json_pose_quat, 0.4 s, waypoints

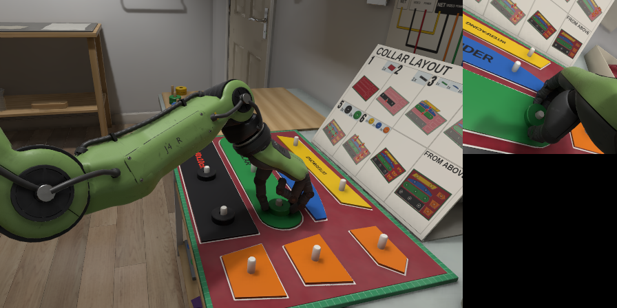R 572 -456 31, 0 0 -100, 59 -81 0, 35, tips 14 21 124, 24 71 125, 6 71 125, -10 43 56. Base. Camera 82 -661 397, 75 48 -45, 56 -83 3
{"arm": {"position": [0.572, -0.456, 0.031], "rotation": [0.002, -0.951, -0.309, -0.002], "gripper": 0.035, "thumb": [0.014, 0.021, 0.124], "index": [0.024, 0.071, 0.125], "middle": [0.006, 0.071, 0.125], "ring": [-0.010, 0.043, 0.056]}, "base": [0.000, 0.000, 0.000]}

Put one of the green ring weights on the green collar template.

{"arm": {"position": [0.571, -0.455, 0.032], "rotation": [0.001, -0.951, -0.309, -0.002], "gripper": 0.044, "thumb": [0.015, 0.016, 0.125], "index": [0.024, 0.077, 0.126], "middle": [0.007, 0.077, 0.125], "ring": [-0.010, 0.042, 0.057]}}
